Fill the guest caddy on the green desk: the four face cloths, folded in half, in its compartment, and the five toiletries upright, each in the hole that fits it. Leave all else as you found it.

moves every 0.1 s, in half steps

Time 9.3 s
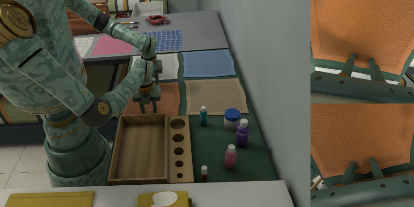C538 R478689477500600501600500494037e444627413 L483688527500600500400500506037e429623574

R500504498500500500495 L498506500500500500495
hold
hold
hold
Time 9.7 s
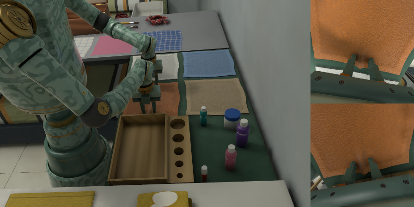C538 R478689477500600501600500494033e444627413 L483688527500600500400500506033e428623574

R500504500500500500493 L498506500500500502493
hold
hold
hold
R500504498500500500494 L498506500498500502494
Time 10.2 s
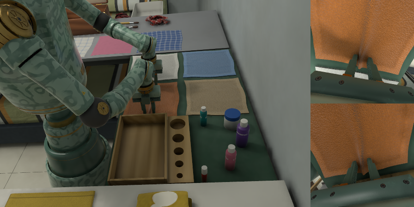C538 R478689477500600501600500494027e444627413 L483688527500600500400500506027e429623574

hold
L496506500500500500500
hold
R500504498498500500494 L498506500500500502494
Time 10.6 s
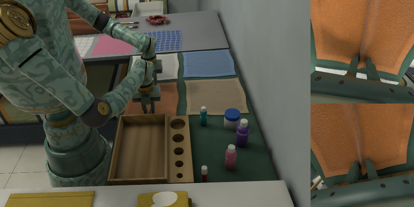C538 R478689477500600501600500494021e444627413 L483688527501600500400501506021e428623574

hold
hold
R500504498500500500500
R500504498500500500494 L498506500500500500493
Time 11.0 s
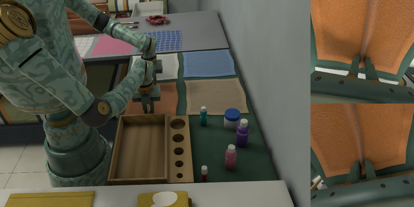C538 R478689477500600501600500494016e444627413 L483688527500600500400500506016e429623574

hold
hold
hold
R500504498500500500496 L496506500500500502497
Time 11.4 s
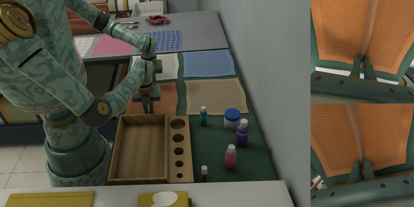C538 R478689477500600501600500494011e444627413 L483688527500600500400500506010e429623574

L496506500500500502497
hold
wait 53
R500496498 L496496500
R500484498 L496486500
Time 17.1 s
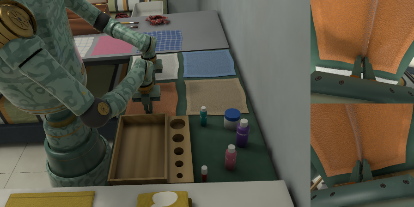C538 R478689477500600501600500494005e444627413 L483687527500600500400500506006e429623574

R500470500 L498472502
R500458500 L500460502
R500454500 L500454500
R500454500 L500452500
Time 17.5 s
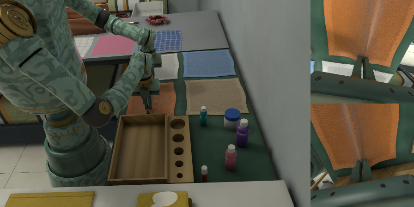C538 R478680477500600501600500494005e446625411 L483679527500600500400500506006e430621577

R500454500 L500454500
R498454498 L500454500
R498454498 L500454502
R500454500 L500456502
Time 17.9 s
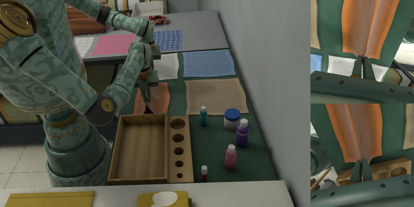C538 R478670477500600501600500494005e449623410 L483669528500600499400500506006e432618580

R500454500 L500454500
R500454500 L500454500
R498456498 L500454502
R498456498 L500456502
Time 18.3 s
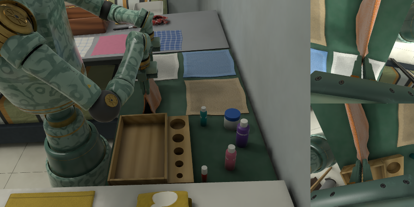C538 R478660477500600501600500494005e454618409 L483659528500600499400500506006e436613582

R500454500 L500456500
R500454500e522476500 L500454500
R498454498 L500454502
R498456498 L500456502
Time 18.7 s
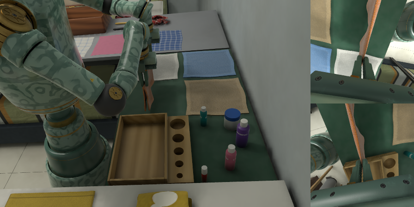C538 R478651477500600501600500494005e459613408 L483650528500600499400500506006e439607584

R500464500 L500464500
R500474500 L500474500
R498486498
R498496498 L498496500
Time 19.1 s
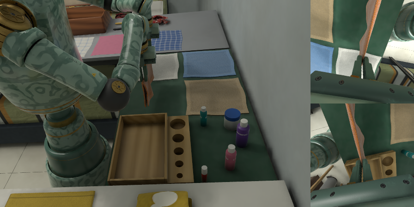C538 R477646477500600501600500494005e462608408 L483645528499600499400499506006e442604586

hold
R500500500
hold
hold
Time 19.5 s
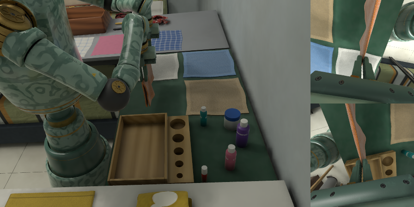C538 R478646477500600501600500494005e462608408 L483645527499600499400499506006e442604586

hold
hold
hold
hold
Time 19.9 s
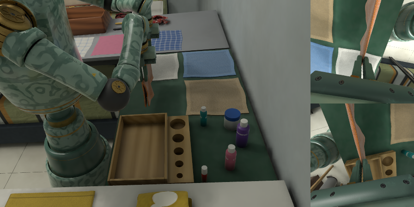C538 R478646477500600501600500494005e462608408 L483645527499600499400499506006e442604586

hold
hold
hold
hold
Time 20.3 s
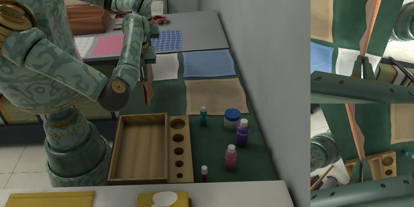C538 R478646477500600501600500494005e462608408 L483645527499600499400499506006e442604586

hold
hold
hold
hold
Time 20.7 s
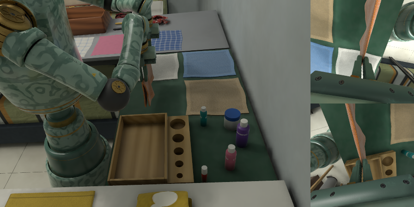C538 R478646477500600501600500494005e462608408 L483645527499600499400499506006e442604586

hold
hold
hold
hold
hold
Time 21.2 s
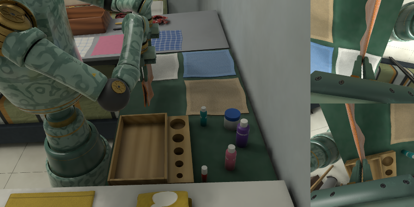C538 R478646477500600501600500494005e462608408 L483645527499600499400499506006e442604586

R501488490 L501488492e507500493
R502478478 L502478480
R505478463 L505478465
R506486453e493490460 L506484453
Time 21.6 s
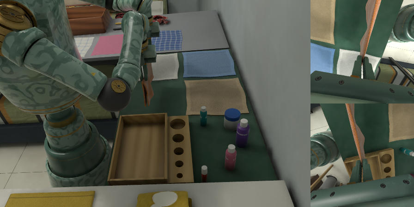C538 R478643473500600501600500494005e463606404 L483642523499600499400499506006e445602583

R507492445e486496455 L507490447
R507496441e482498451 L507494443
R507498439e480498450 L507498441
R507498439 L507498441
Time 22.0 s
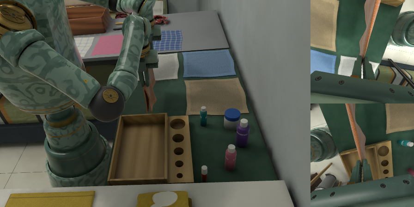C538 R480642461500600501600500494005e460605393 L485641512499600499400499506006e451601573

R507500437 L507498439500500498500
R508500435 L509498437
R508500435 L508500435e519502438
R508498435 L506500435e515502437
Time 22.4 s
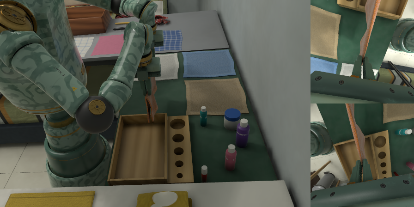C538 R482642449500600501600500494005e454604382 L487641500499600499400499506006e456601562

R506498433 L506498435e513500437
R506500433 L506498435
R506500433e465496461 L506500435
R506500435 L506500435
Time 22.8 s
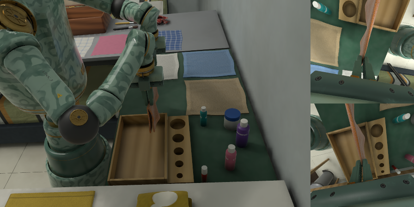C538 R483642434500600501600500494005e446602373 L488641484499600499400499506006e458601549

R504500435 L506500435
R505500437 L505498437
R505500437 L503500438
R505502437 L503502440
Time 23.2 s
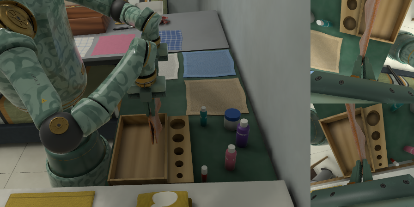C538 R485642420500600501600500494005e439600365 L490641471499600499400499506006e459599535

R503504438 L505502439
R502504436e464488473 L503502438
R502504436 L500504436
R501504440 L501504440
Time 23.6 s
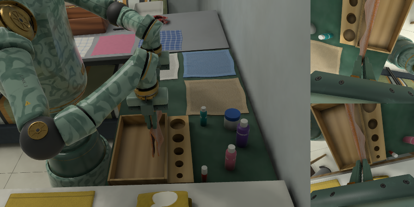C538 R485643407500600502600500494005e431597359 L490642457499600499400499506006e458596521

R502504450498500498500 L502504452
R501502464 L501502466
R500500482 L500500482
R499500494
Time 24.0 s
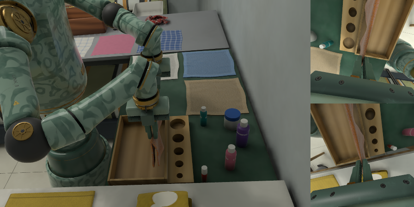C538 R486644399500600501600500494005e427594356 L490642449499600499400499506006e455593513

hold
hold
L500500502
hold
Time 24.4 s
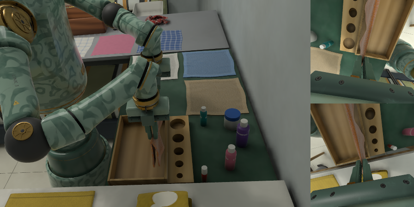C538 R486644399500600501600500494005e427594356 L491642449499600499400499506006e455593513

hold
R500504500 L500506502
R502512500 L500514500
R504520500 L498522500
R504524498 L498528500
